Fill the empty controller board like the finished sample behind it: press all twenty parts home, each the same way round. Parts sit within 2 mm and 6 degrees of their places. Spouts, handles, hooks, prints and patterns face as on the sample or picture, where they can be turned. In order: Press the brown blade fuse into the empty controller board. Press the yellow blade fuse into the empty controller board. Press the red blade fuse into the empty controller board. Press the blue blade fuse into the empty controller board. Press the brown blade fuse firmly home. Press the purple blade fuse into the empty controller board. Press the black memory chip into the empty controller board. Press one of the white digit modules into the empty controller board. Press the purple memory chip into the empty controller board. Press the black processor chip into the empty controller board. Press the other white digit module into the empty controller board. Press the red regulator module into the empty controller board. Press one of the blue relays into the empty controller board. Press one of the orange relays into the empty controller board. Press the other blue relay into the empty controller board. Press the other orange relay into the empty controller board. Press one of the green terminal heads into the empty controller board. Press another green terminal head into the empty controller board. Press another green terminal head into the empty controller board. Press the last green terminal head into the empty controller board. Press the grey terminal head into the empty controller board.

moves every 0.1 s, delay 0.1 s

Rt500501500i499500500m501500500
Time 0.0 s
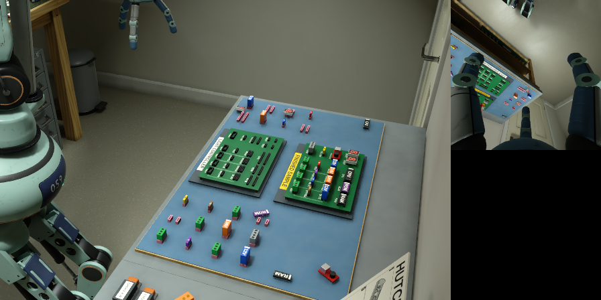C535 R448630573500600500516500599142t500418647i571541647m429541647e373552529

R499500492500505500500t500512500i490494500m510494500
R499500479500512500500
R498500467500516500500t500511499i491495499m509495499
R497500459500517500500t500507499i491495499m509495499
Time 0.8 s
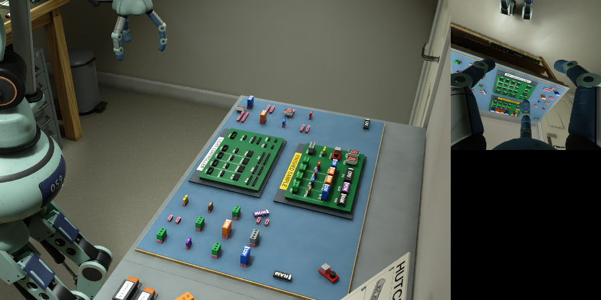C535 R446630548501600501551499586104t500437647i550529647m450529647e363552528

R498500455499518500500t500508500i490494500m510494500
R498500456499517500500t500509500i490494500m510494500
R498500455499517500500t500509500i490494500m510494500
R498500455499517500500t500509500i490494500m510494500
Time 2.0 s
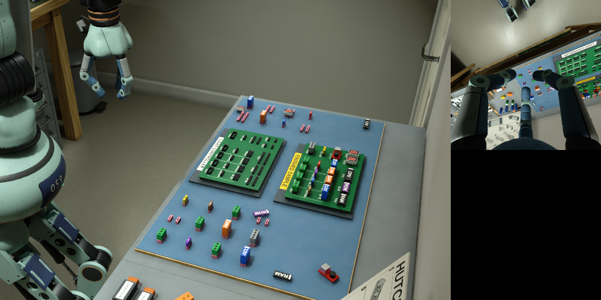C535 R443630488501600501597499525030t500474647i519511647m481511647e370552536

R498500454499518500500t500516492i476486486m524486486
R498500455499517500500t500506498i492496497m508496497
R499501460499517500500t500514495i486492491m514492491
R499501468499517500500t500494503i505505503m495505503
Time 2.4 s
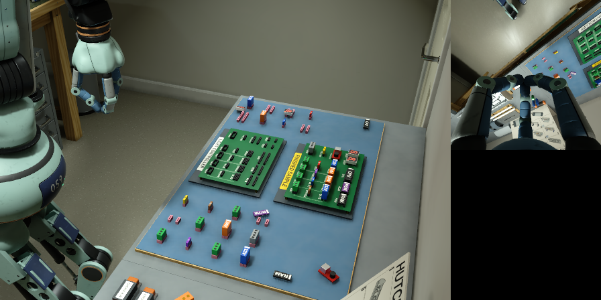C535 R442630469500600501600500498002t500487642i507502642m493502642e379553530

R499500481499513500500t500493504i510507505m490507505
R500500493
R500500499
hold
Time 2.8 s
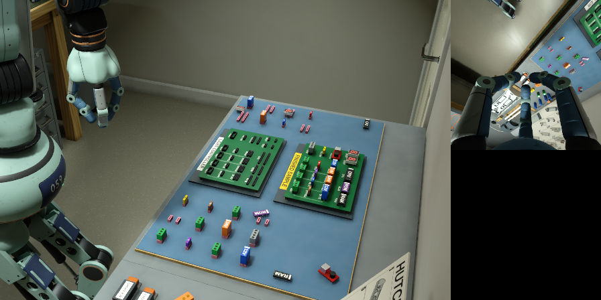C535 R442630462501600500599500483019t500481646i515508646m485508646e383554525

hold
B501501499
B505505497
B511510495
B516516493
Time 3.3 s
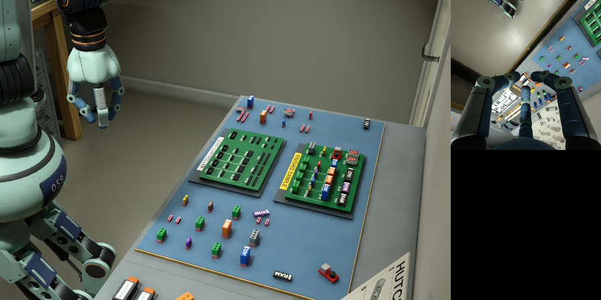C535 R442630462501600500599499483022t500481646i516509646m484509646e383554526

B521521490
B525524488
B529527486
B533531485
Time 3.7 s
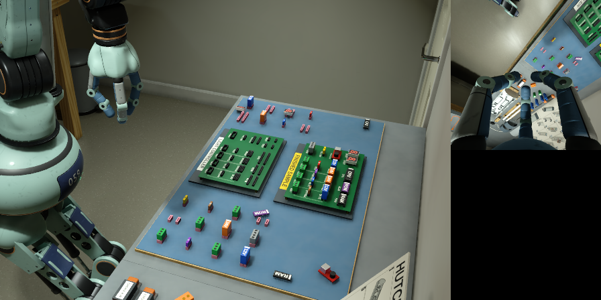C535 R451630468501600500598499480022t500481646i516509646m484509646e393554532

B535534483
B537535482
B538536482
B538536482
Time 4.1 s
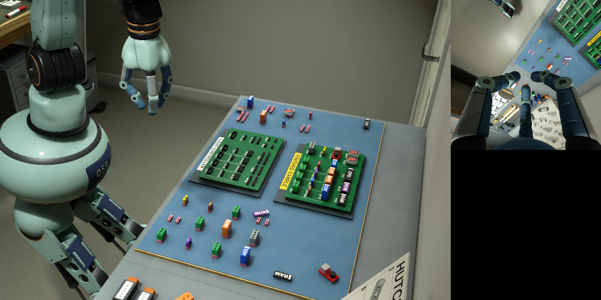C535 R466630476501600500597499475022t500481646i516509646m484509646e410554542

B537536482
B537535482
B534532484
B532530485
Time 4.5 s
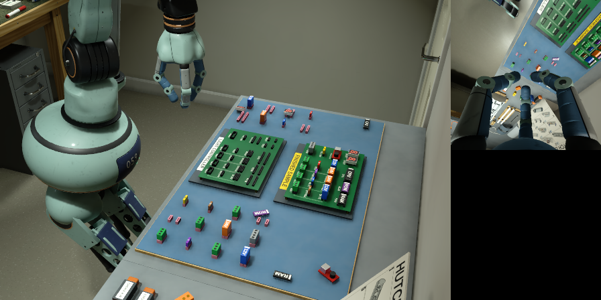C535 R482630483500600500595499470022t500481646i516509646m484509646e430554553

B528527486
B524524488
B520520490
B516515493
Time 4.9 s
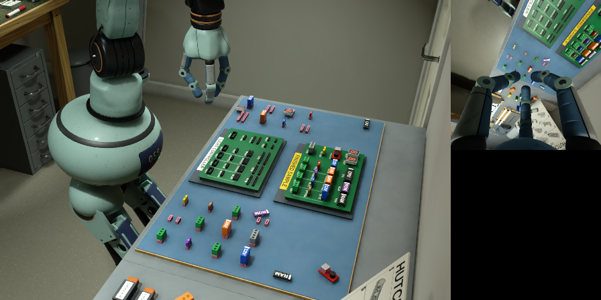C535 R493630488500600500594500466022t500481646i516509646m484509646e445554560

B510509495
B505504498
hold
hold
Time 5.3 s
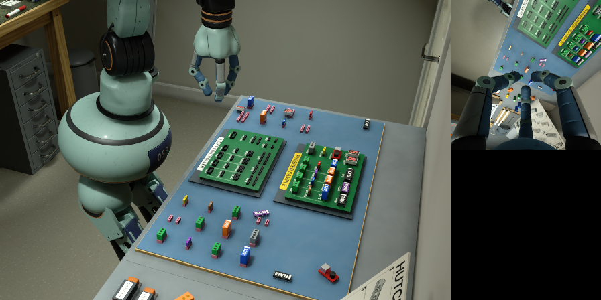C535 R497630489500600500594500465022t500481646i516509646m484509646e451554562

hold
hold
R500512498
R499525496
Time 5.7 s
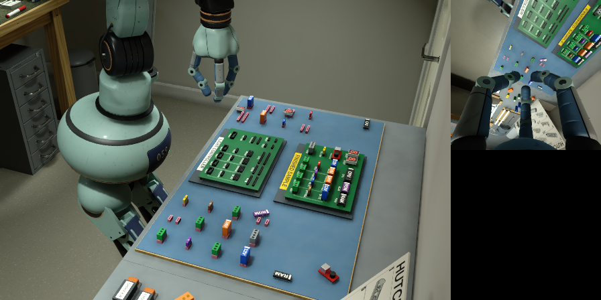C535 R497631489501600500594499465022t500481646i516509646m484509646e451554562

R498536494
R497544494
R497550493
R498550493
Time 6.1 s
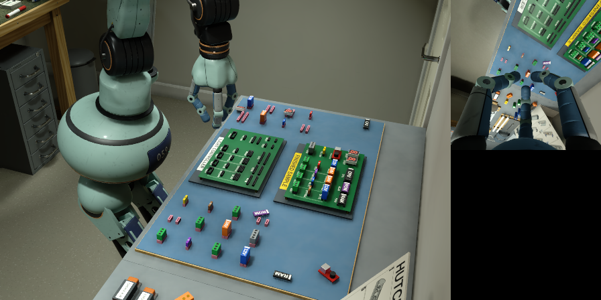C535 R496648486500600500594500465022t500481646i516509646m484509646e454555558

R498549493
R497550493
R497550493
R498551494
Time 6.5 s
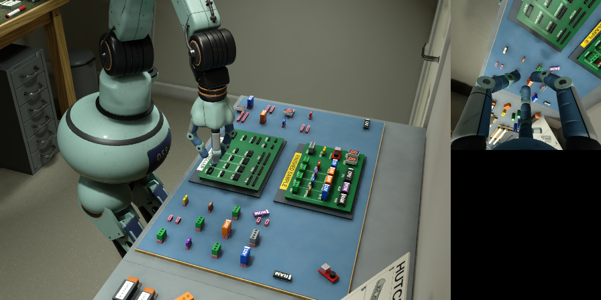C535 R495670483500600500594500465022t500481646i516509646m484509646e459558548

R499549495
R499546496
R499535498
R499525500
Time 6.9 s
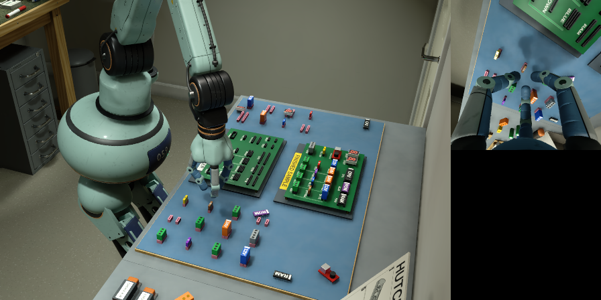C535 R494691481500600500594500465022t500481646i516509646m484509646e466565537

R500512500
R500504500
hold
hold
R500504500
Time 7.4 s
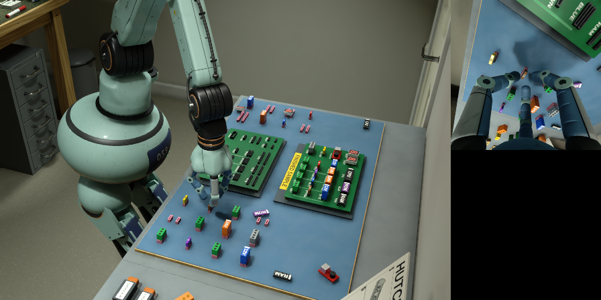C535 R494695481500600500594500465022t500481646i516509646m484509646e468568533

R500509501
R500511501
R500509500t500505500i496498500m504498500
R500507500
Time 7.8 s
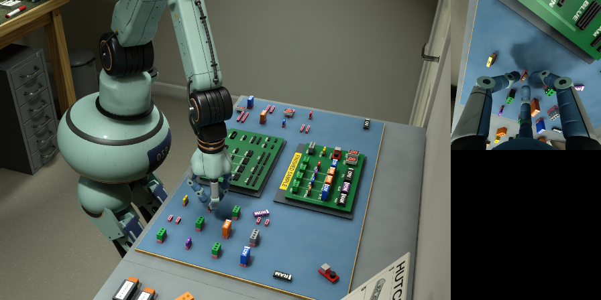C535 R494698481500600500594500465022t500481646i516509646m484509646e469569532

R500504500t500505500i496498500m504498500
R500502500t500505500i496497500m504498500
Rt500505500i496497500m504498500
Rt500505500i496497500m504497500
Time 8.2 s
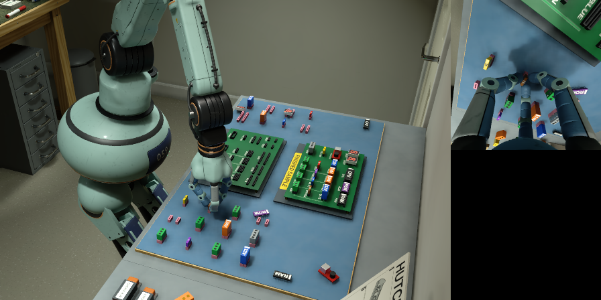C535 R494700481500600500594500465012t500487647i512507647m488507647e469570531

Rt500499500i500500499m502498500
Rt500504498i495497497m504497497
Rt500505497i494496496m505497496
R500499500t500507497
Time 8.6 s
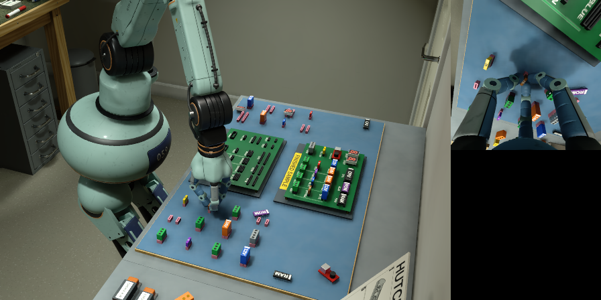C535 R494700481500600500594500465008t500487647i511506647m490506647e469570531

R500494500500499501500m502497498
R501488501t500505498m501497500
R503479510501500501500i496496498
R505473521
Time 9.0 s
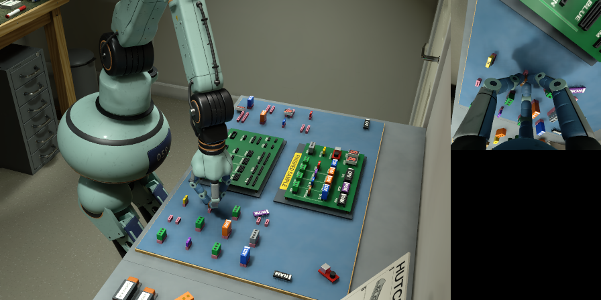C535 R494698481500600500594500466005t500488647i509506646m492506645e469569532

R508478535500500501500
R511489545500500501500
R512498549501500501500t500506497i497495497
R511503546501501501500
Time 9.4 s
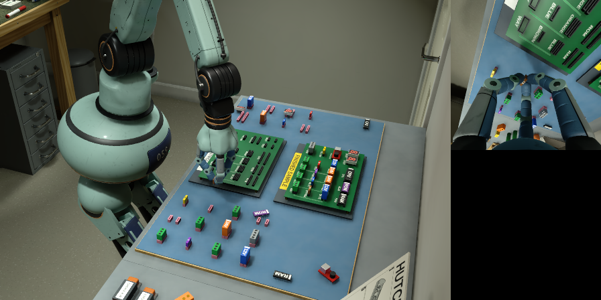C535 R498689495498600500594502466005t500488647i509506646m492505646e466562544

R508508533
R505511518501500501500
R502509506i497495498m500497499
hold
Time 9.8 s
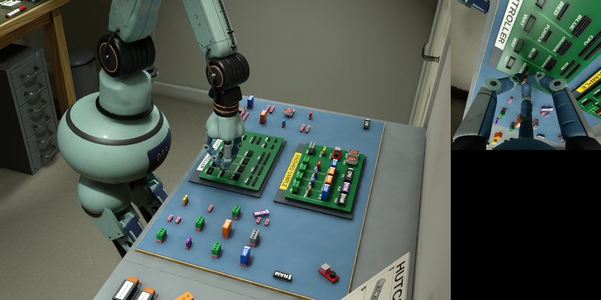C535 R501692510497600500594503465005t500488647i509505646m493505646e467561549

hold
hold
R500501501500498500500
R501503502500496500500
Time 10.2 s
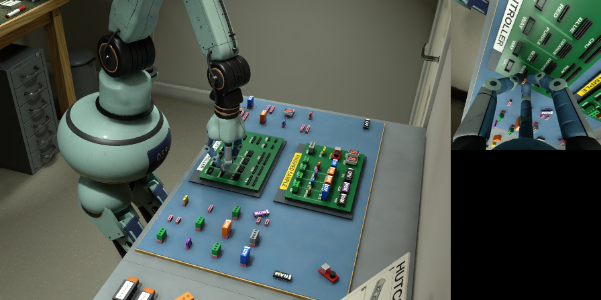C535 R501693510497600501594504465005t500488647i509505646m492505646e467561549

R501505501
R500505500
R500504500
hold
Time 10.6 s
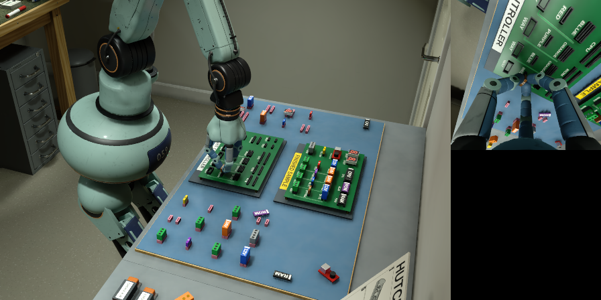C535 R502694510497600501595504468005t500488647i509505646m492505646e468562548

hold
R500499500
R499497500
hold
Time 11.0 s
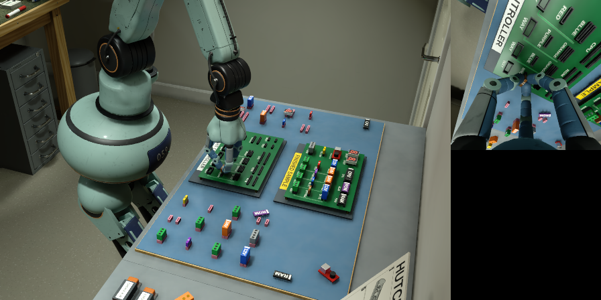C535 R502694511497600501595504468005t500488647i509505646m492505646e468562548

hold
R500503500
R501505500
R500504501
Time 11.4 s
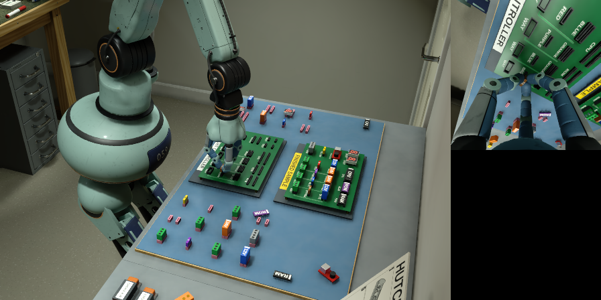C535 R501694511497600501595503468005t500488647i509505646m492505646e468562548

hold
R500502500
hold
Rt500510495i493493496m504494497
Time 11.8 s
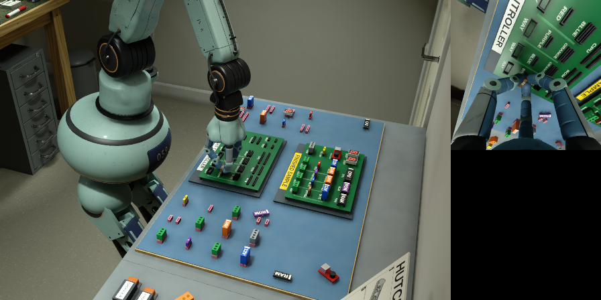C535 R502695511497600501595504468005t500489646i509505646m492505646e469562548

R500503500t501521488i479485485m518485486
R500505500t501532476i467478467m531478469
R500508500t501536470i463475458m535476461
R500510500i465476460m533477462
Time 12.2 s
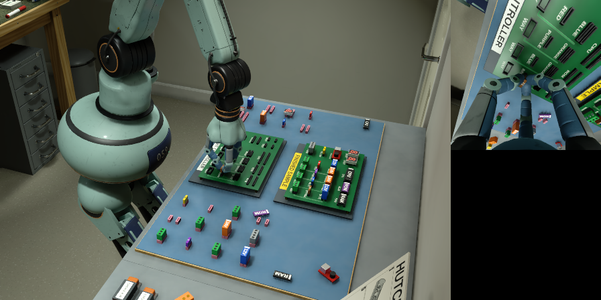C535 R502695511496600501595504468000t500489646i506505645m495504644e469562548

R500513499t501535471m532477463
R500514499t500534473i464478459m535478460
R500512499m534479461
Ri465478461
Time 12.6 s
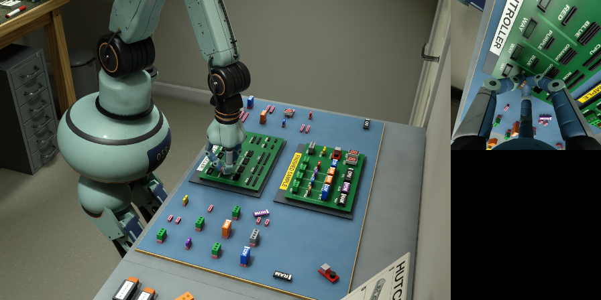C535 R502697511497600501595503468000t500490645i505504643m496504643e470563547

hold
hold
R499513500
R499514500
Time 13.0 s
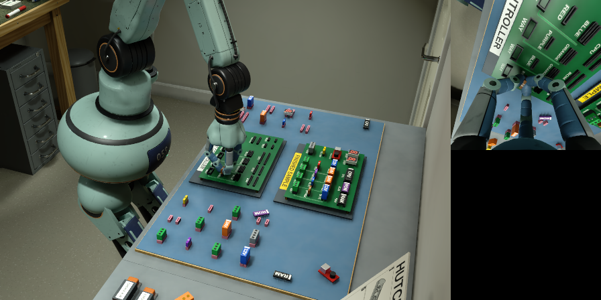C535 R502697511497600501595503468000t500490645i505504643m496504643e470563547

R499515500m534479462
hold
hold
hold
